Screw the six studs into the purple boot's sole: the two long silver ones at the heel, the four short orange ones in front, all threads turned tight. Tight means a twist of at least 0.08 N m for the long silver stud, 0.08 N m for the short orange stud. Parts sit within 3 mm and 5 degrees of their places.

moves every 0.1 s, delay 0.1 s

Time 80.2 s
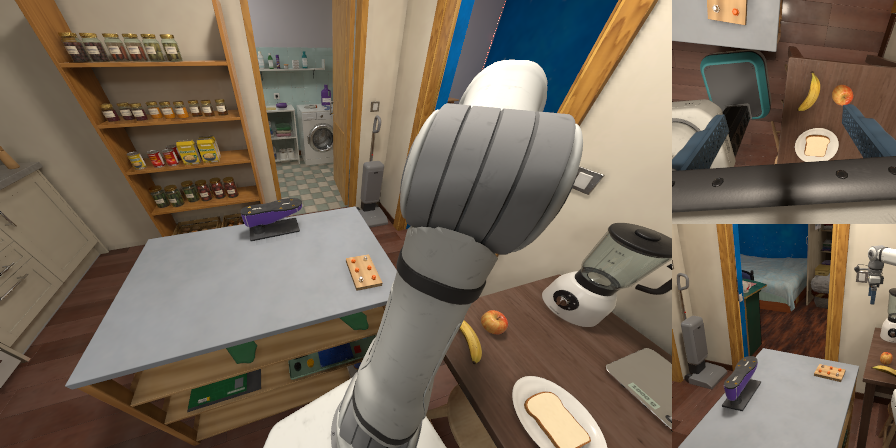C537 R578570366500600500589500545110e529516287

hold
R500498500
R500492500e500492500
R500484500e500483500
R500477500e500478500
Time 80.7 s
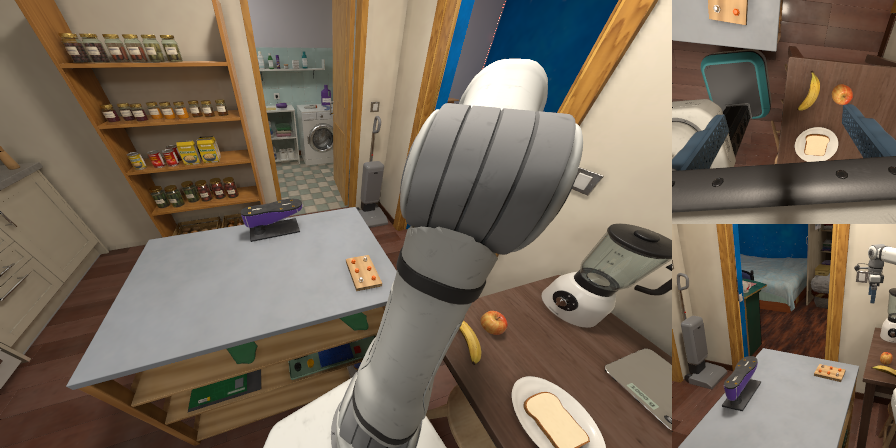C537 R578570366500600500589500545110e529518287

R500473500e500478500
R500475500e500478500
R500477500e500478500
R500479500e500479500
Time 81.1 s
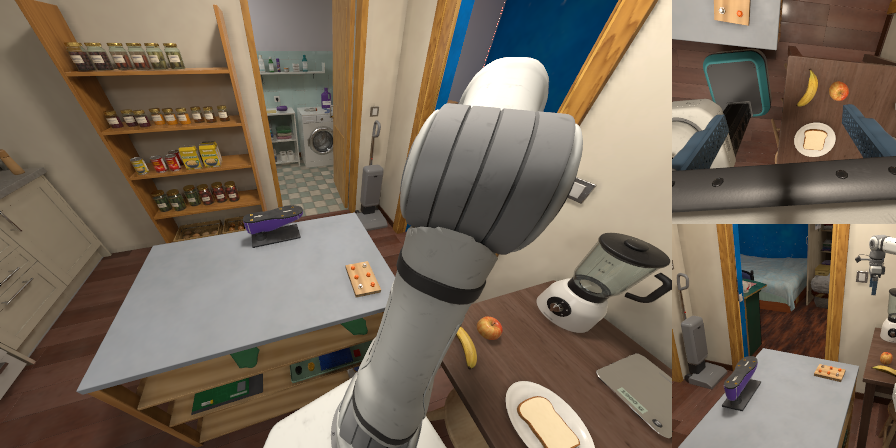C537 R578569366500600500589499545110e529518287

R500479500e500479500
R500480500e500479500
R500480500e500479500
R500483500e500479500
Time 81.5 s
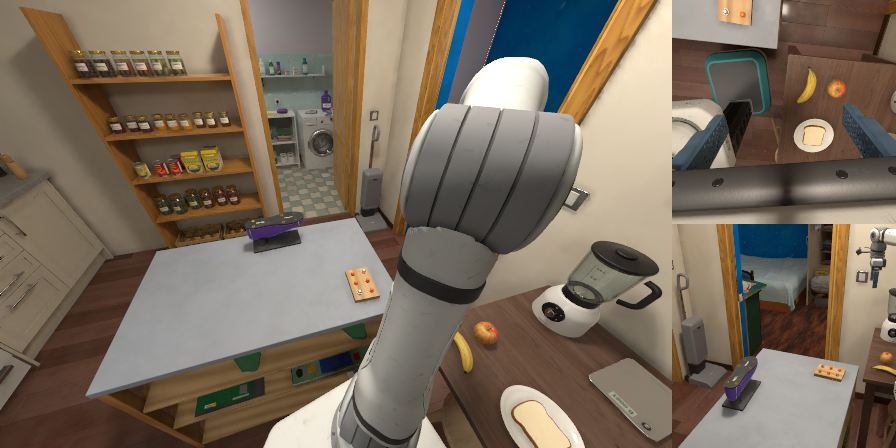C537 R578569367500600500589500545110e529518287

R500490500e500484500
hold
hold
hold
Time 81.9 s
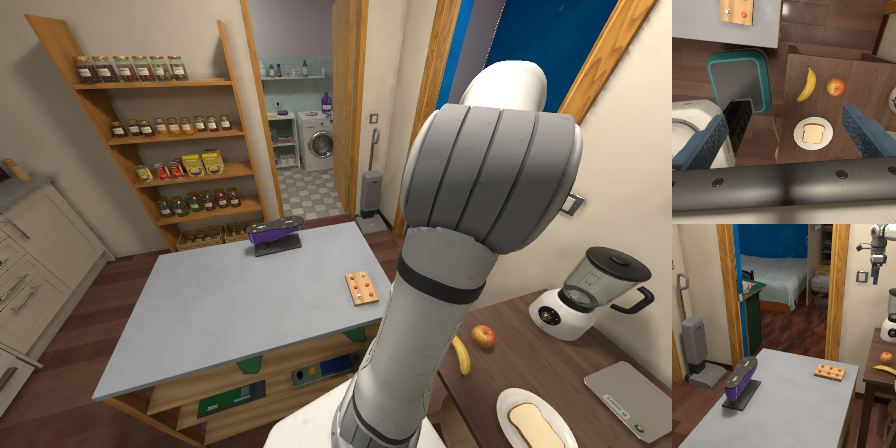C537 R578571367500600500589500545110e529516287

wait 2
B500500502
B500500508
B500500517
B500500528
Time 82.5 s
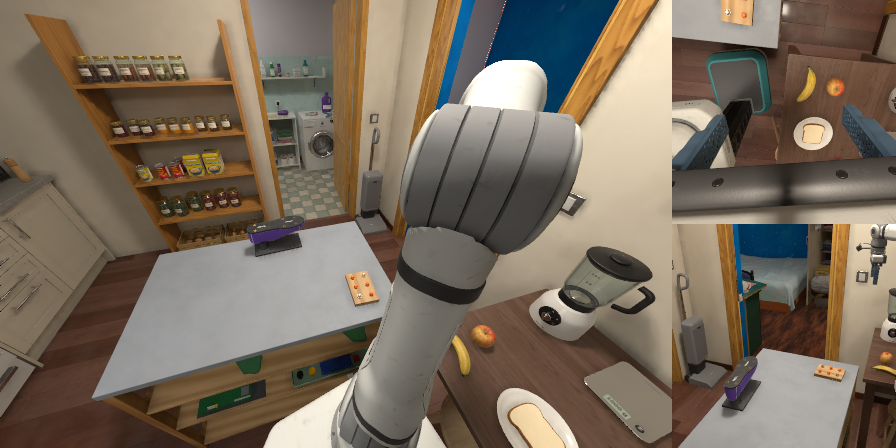C537 R578570367500600500589500545110e529516287

R499500500 B500500539
B500500550
B500500561
R499500501 B500500570
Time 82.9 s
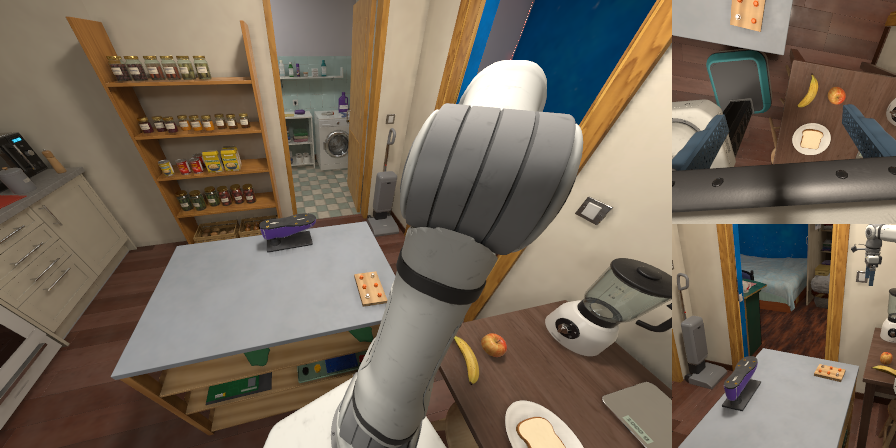C537 R578570367500600500589500545110e530516287

B500500581
B500500590
B501500598
B500500607
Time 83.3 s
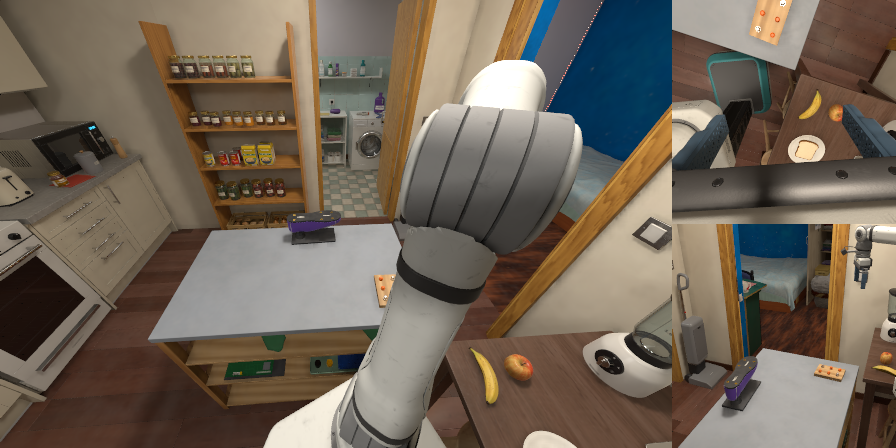C537 R577571367500600500589500545110e530516287

R499500500 B500500613
R499500500500499500500 B499500619
B500501620
B499501622
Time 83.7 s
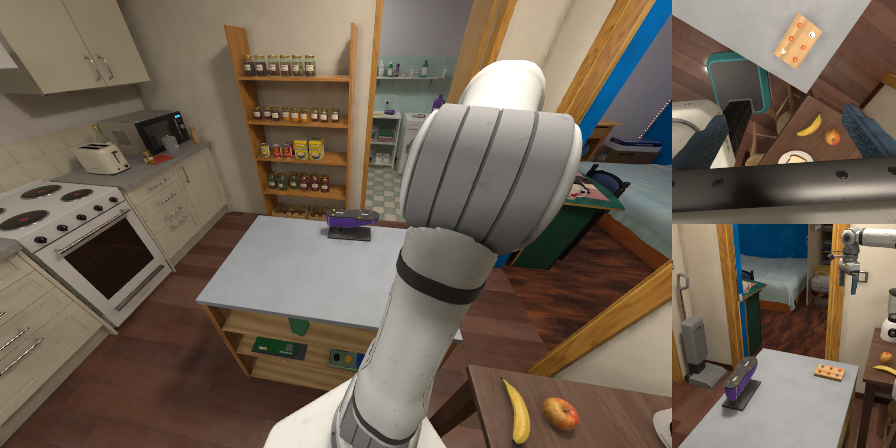C537 R577571367500600500589500546110e530516287

B499500626
B500501629
B501503626
B499500621
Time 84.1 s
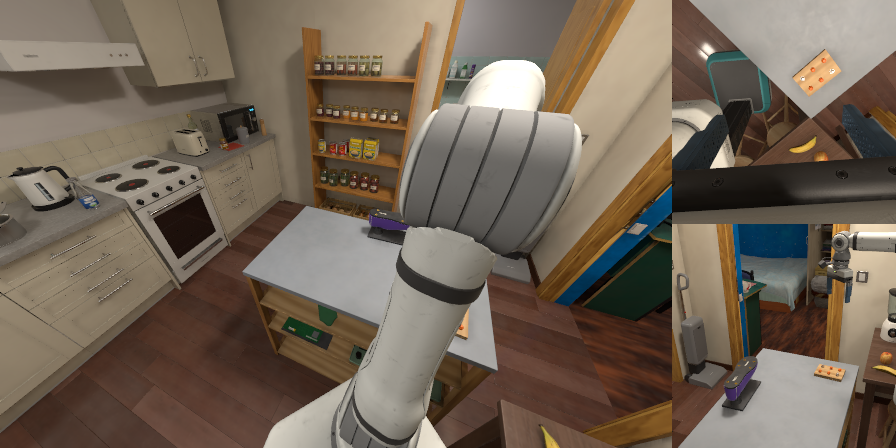C537 R577571367500600500589500546110e530516287

B498499619
B503505607
B503505600
R493499502 B498498585
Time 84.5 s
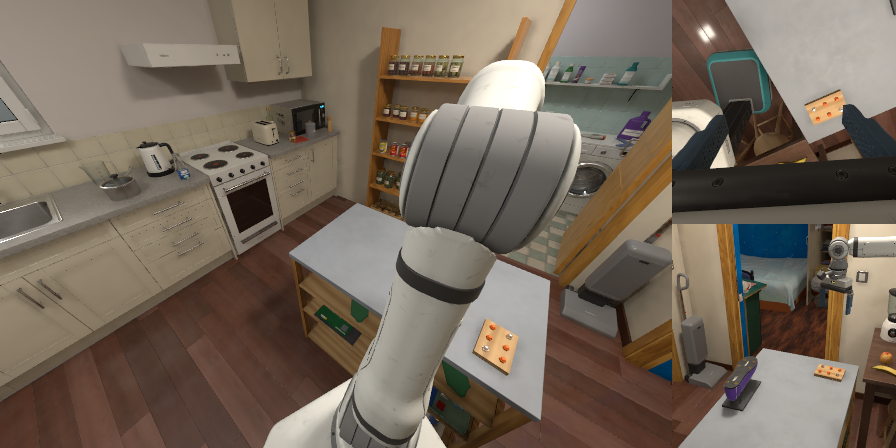C537 R577570367500600500589499546110e531516287

B498500582
R505500499 B499505570
R489499503 B498503567
B498502562
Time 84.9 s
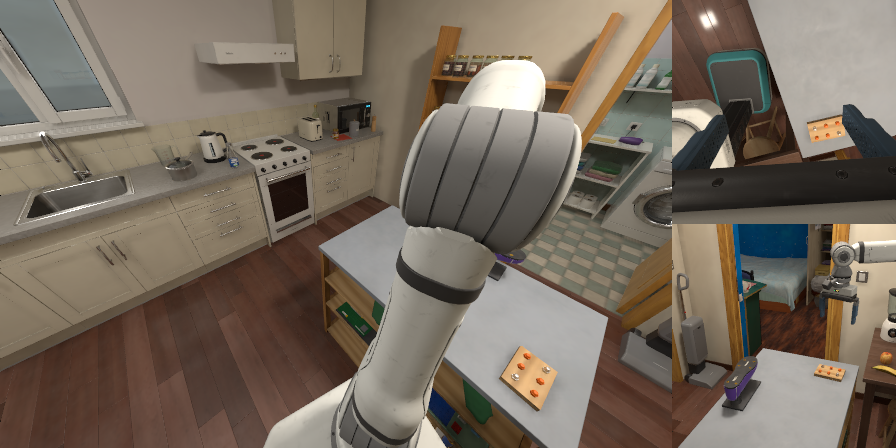C537 R578570367501600500589499546110e532516287

R510501497500501501500 B501504554
B501505544
R493499502 B499503534
B499503525
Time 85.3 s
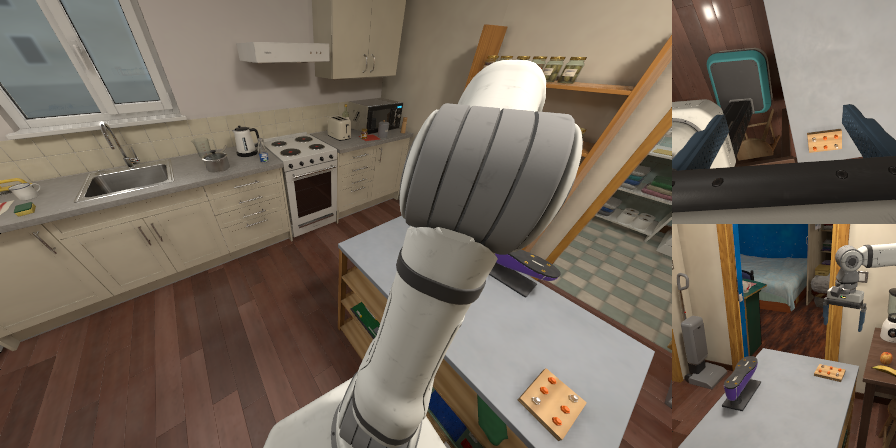C537 R578570366501600500589499546110e531516286

hold
R497500501 B507505509
B518504507
B529504500
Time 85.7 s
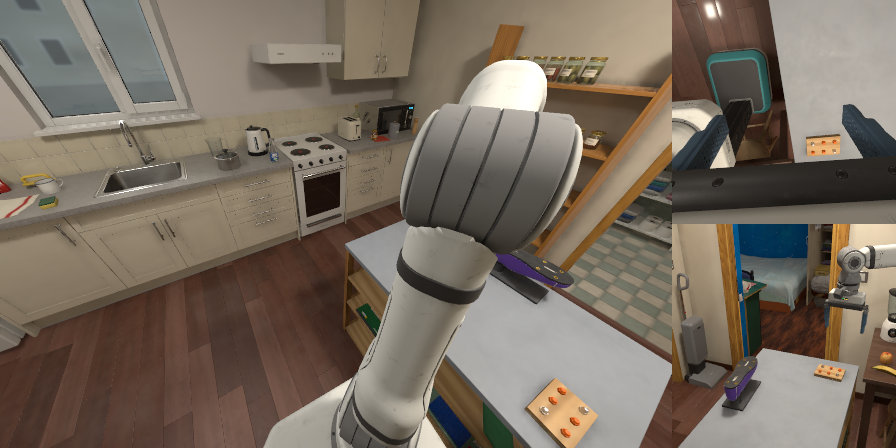C537 R578570367500600501589499545110e530516287

B536502492
R498500502 B540501490
B540501489
B535501489
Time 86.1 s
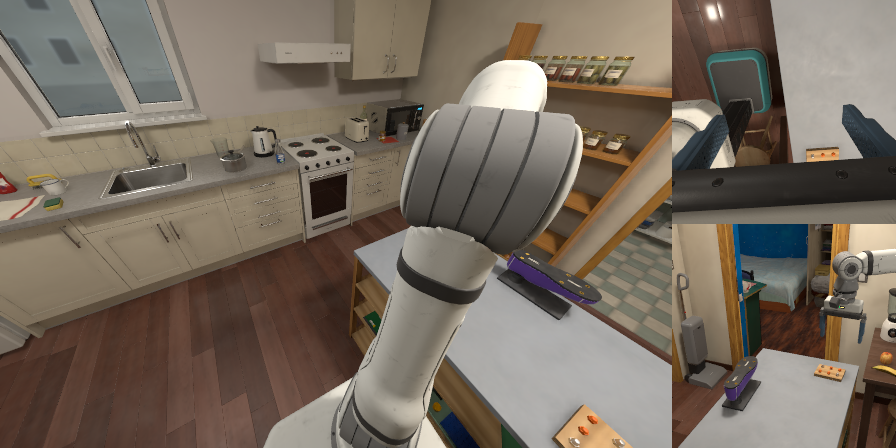C537 R578570366500600500589500546110e530516285

B527500490
B515500490
B505500488
B501500485
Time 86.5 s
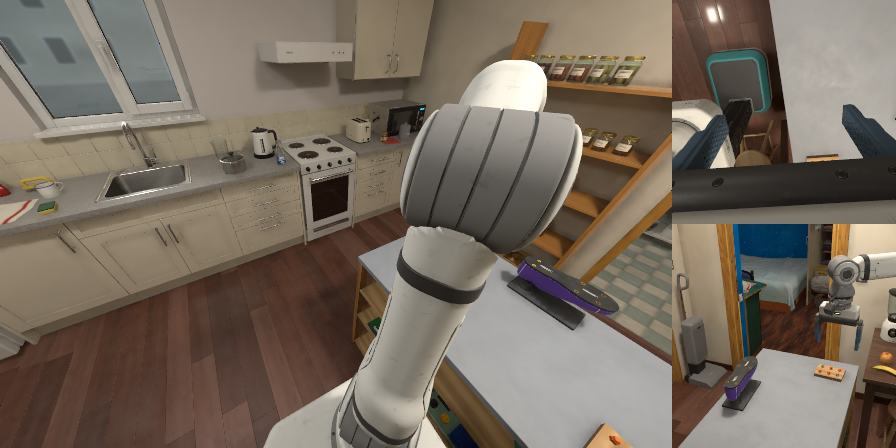C537 R578571366500600500589500546110e530516286

B500500480
B500500472
B500500464
R501500499 B500500455
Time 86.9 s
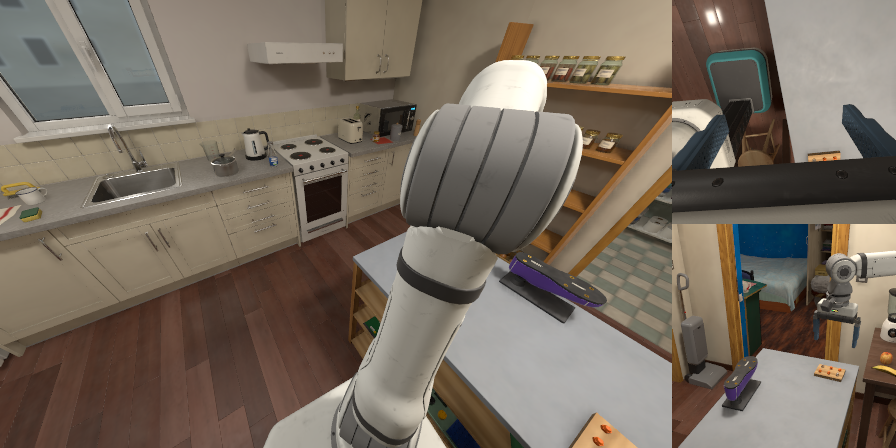C537 R578571366500600500589500546110e529516287

B500499446
R501500500 B500499436
B500500427
B500499420
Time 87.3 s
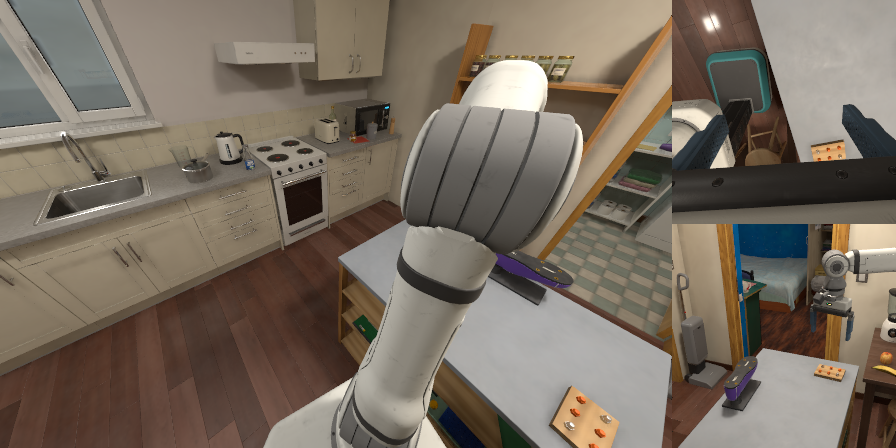C537 R578571366500600500589500545110e529516287

B501499410
R501501501500501500500 B501499402
B501500395
B501499389
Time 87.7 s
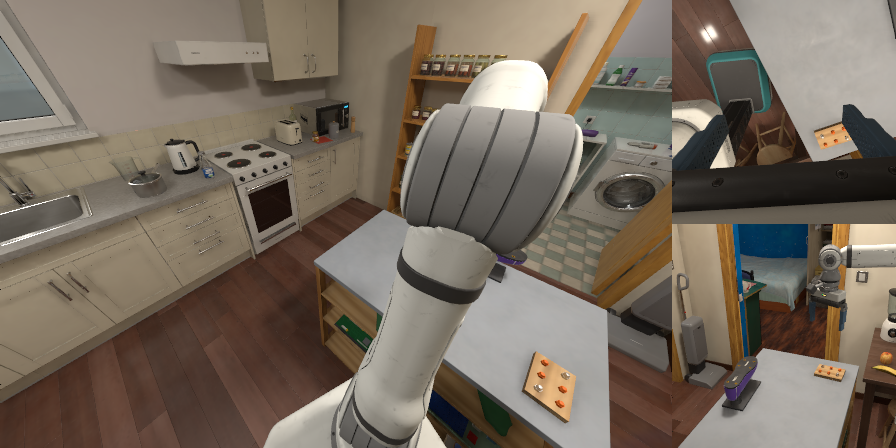C537 R578571366500600500589500545110e529517287

R501499499 B503497386
B501499383
B498502382
B501498382
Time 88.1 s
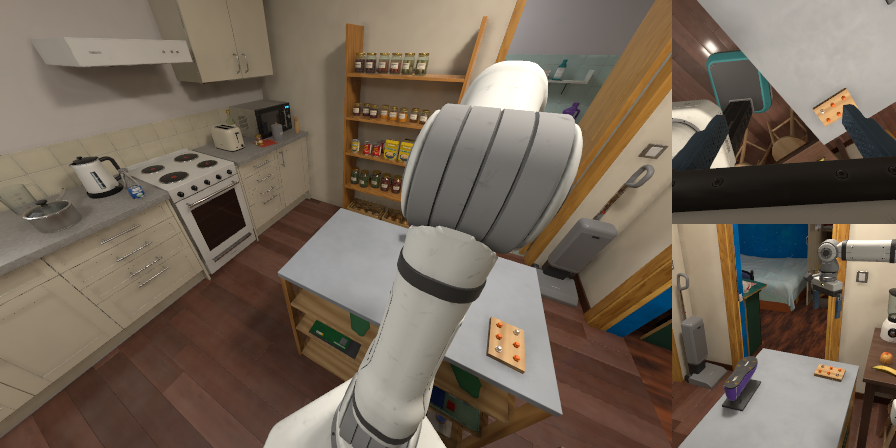C537 R578571366500600500589500545110e529517286

B503494386
B500499388
B498502388
B503496394
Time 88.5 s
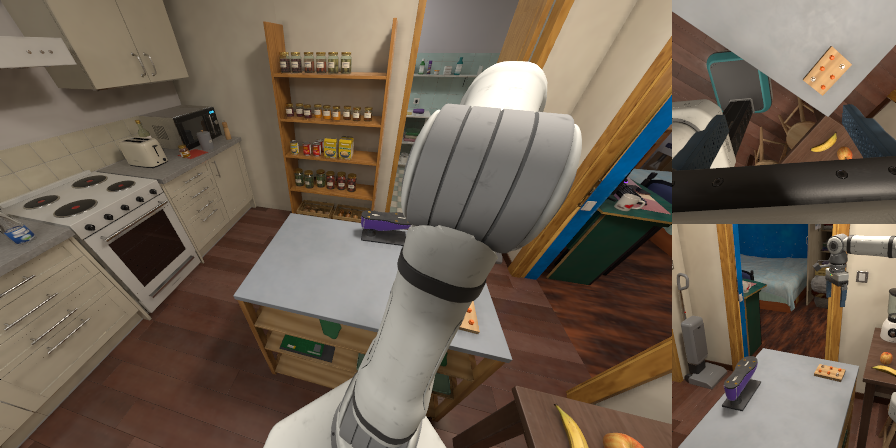C537 R578571366500600500589500545110e529517287

B502494396
B498501406
B498501403
B500495413
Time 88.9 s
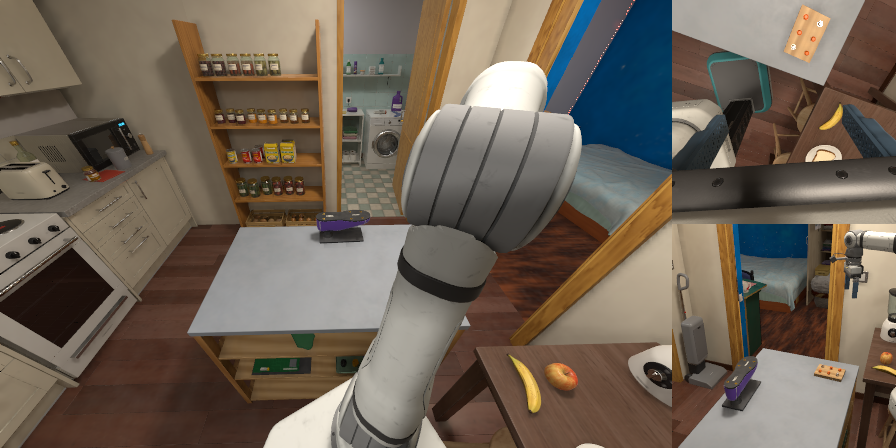C537 R579570366500600500589500545110e529517289

B499495413
R502503505 B498500419
B500498420
R498498498 B502494428
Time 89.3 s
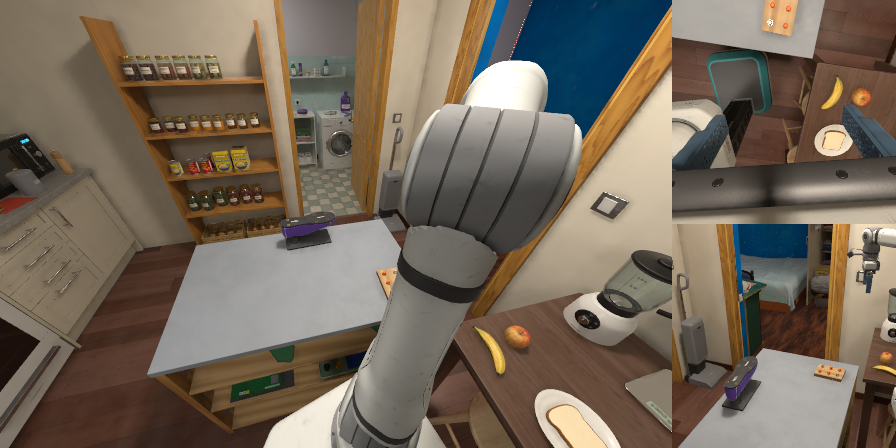C537 R578569367500600501589499545110e530516289

B500497436
B498500443
B499497448
R500501502 B499496455
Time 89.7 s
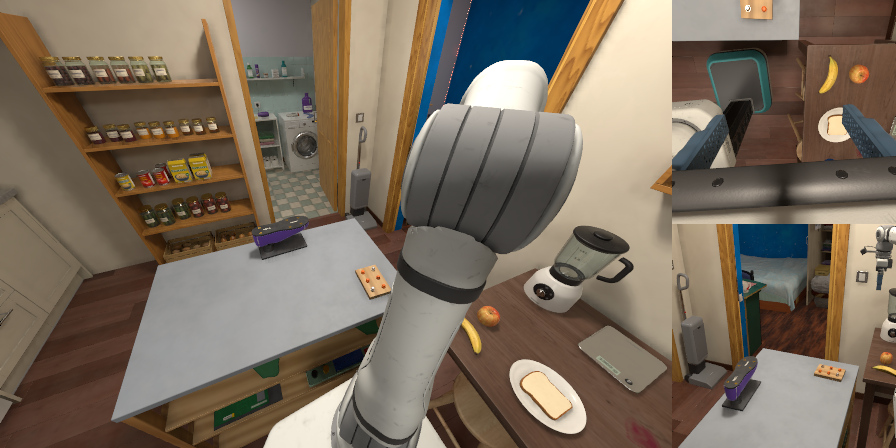C537 R578569367501600501589499545110e530516289

B499498462
R498499498500499500500 B498498470
B499497479
hold
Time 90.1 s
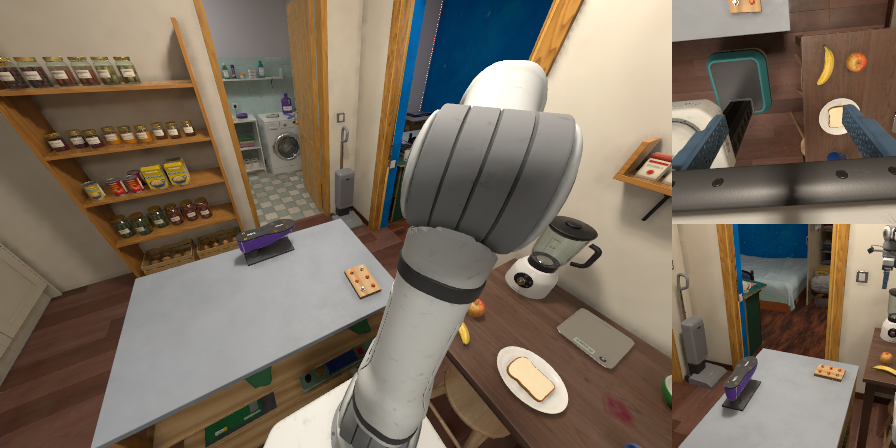C537 R578570367500600501589499545110e530516288

R500501503
hold
hold
hold
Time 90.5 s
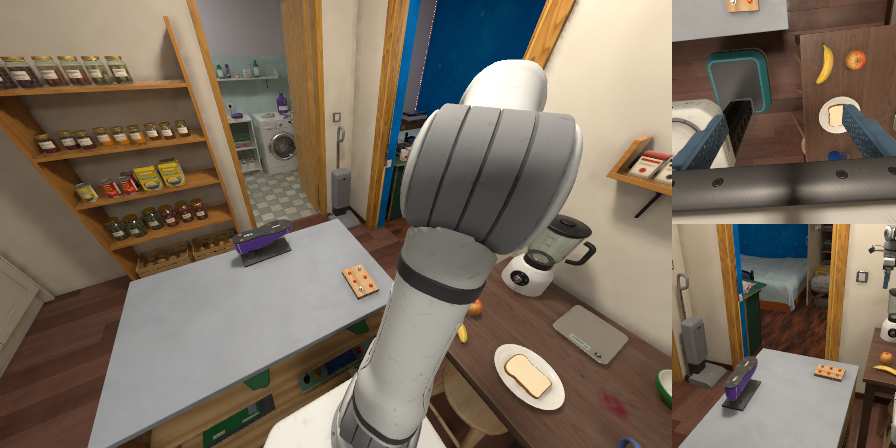C537 R578570366500600500589500545110e530516287

hold
hold
hold
hold
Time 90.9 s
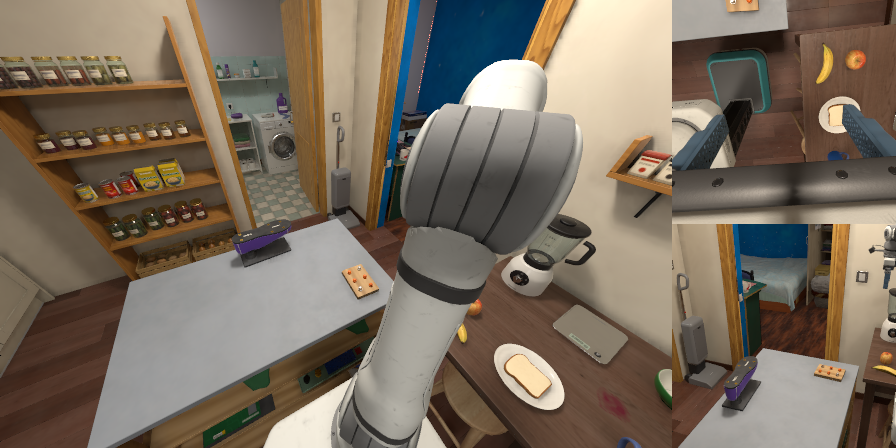C537 R578570366500600500589500545110e529516287

hold
B501500500
B506500500
B517500501
B528500503
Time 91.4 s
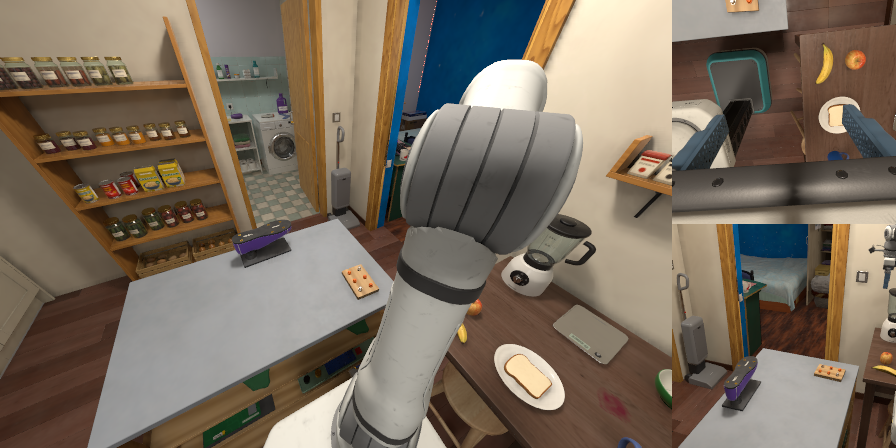C537 R578570367500600500589500546110e529516288

B536501508
B538502509
B535502510
B527502511
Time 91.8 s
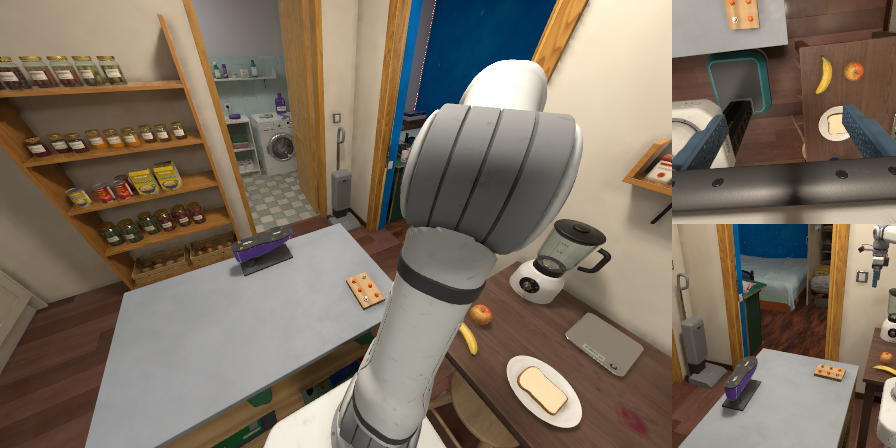C537 R578570366500600500589500546110e530516287

B516502510
hold
hold
hold
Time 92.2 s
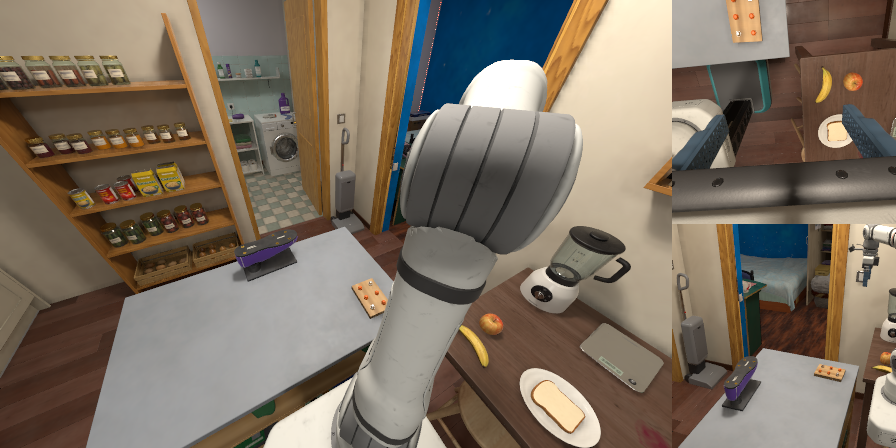C537 R578570366500600500589500546110e530516287

hold
hold
hold
hold
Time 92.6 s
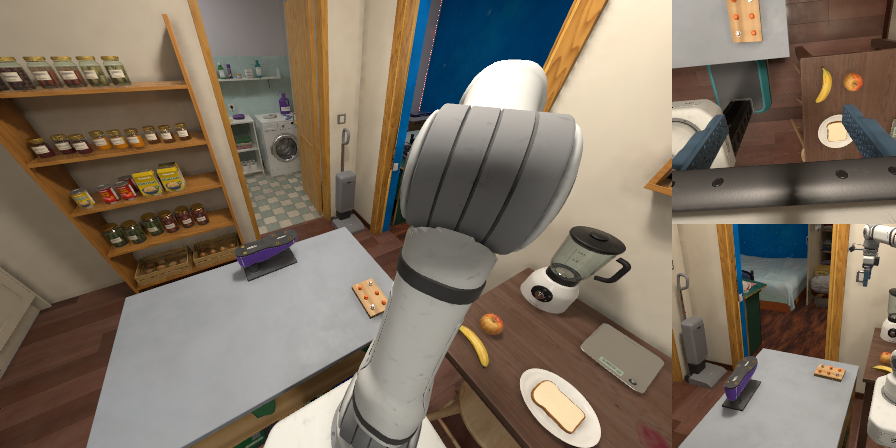C537 R578570366500600500589500545110e529516287

hold
R499501500 B500500500
R497507500
R493516500
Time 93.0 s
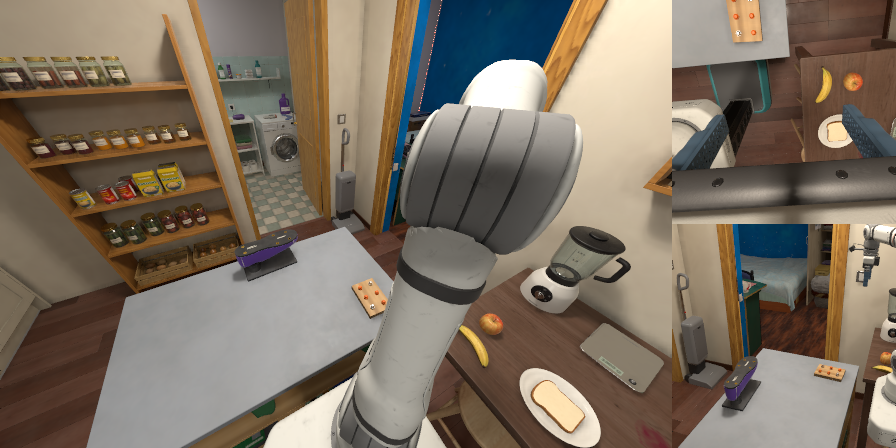C537 R578570366500600500589500545110e529516287

R488530500500501500500
R483542500
R479552499500501500500
R476557499500501500500
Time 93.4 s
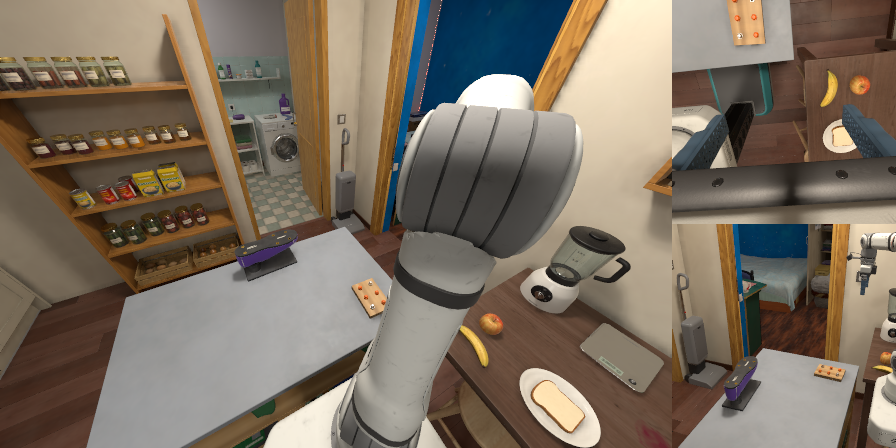C537 R573582366500600500589500545110e528516286

R476560499500501500500
R476560500500501500500
R476560499
R477559499500501500500
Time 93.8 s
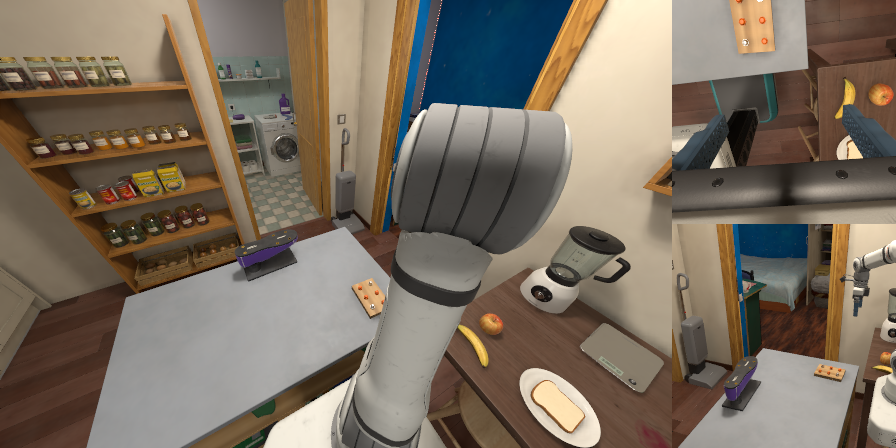C537 R563608366501600500590500543110e527516287

R477559499
R477560500501501501500
R478560500
R480559499500501500500
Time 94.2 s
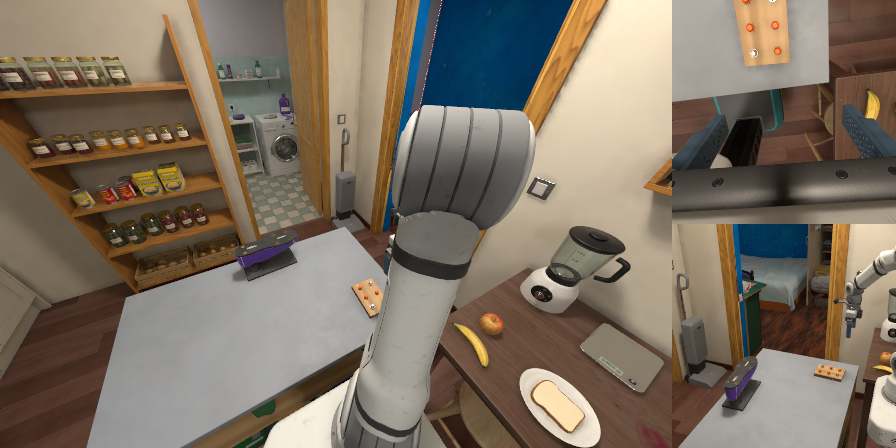C537 R553633366500600500591500542110e529518297

R482553499500501500500
R486545500
R491532500
R495520499500501500500
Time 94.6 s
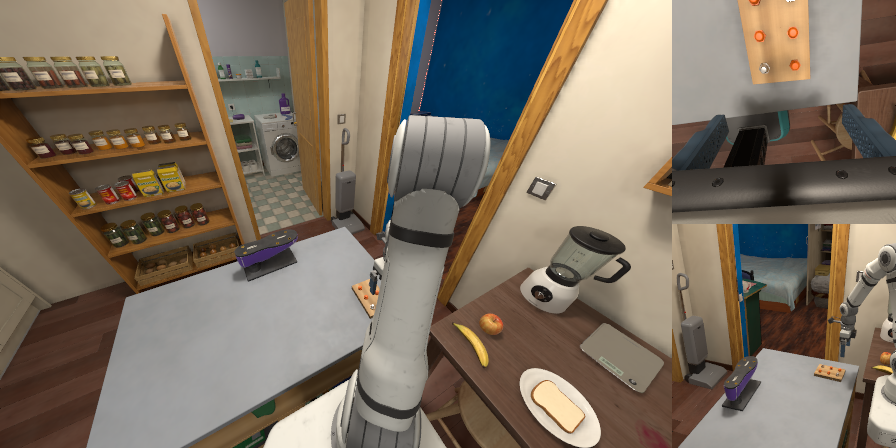C537 R546656366500600500591500541110e531524312

R498509500
hold
hold
hold
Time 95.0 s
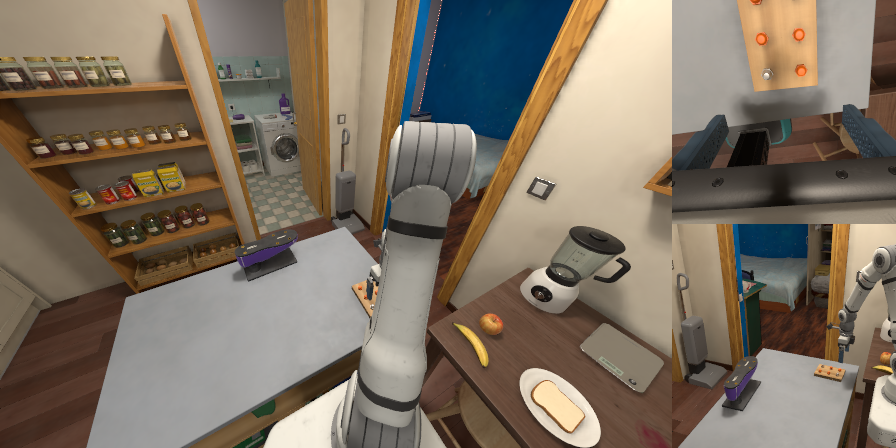C537 R544662366500600500592500540110e531526316

hold
R499502500500503500460
R498505500500507500460
R495510501500511500460
R493515502500514500500
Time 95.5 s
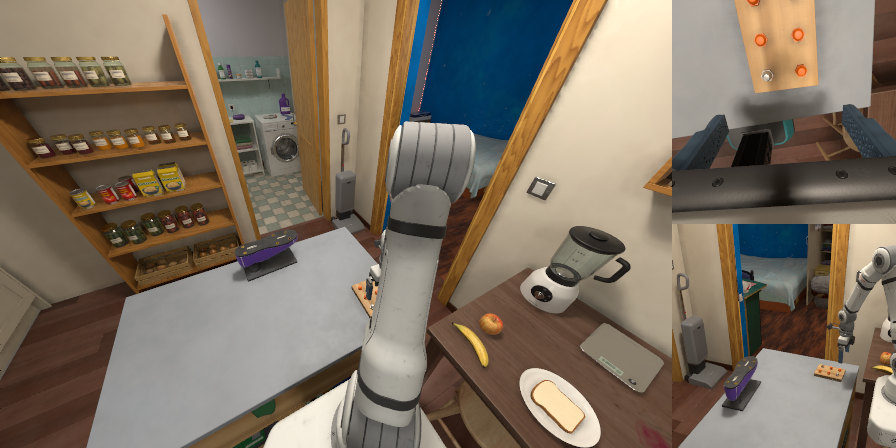C537 R544663366500600500593500536110e531526317

R491521502500515500500
R490525503501514500460
R490526503501514500460
R492524502500514500460
